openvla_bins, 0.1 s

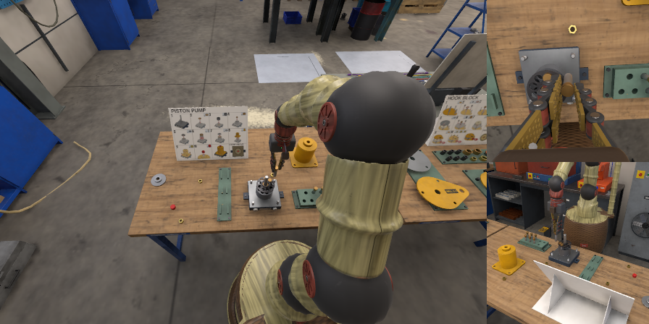R 147 17 847, 1 61 79, 100 -3 2, 17. Base. Camera 1734, 0 -61 -79

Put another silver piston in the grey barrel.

118 130 127 128 123 119 19 128 128 128
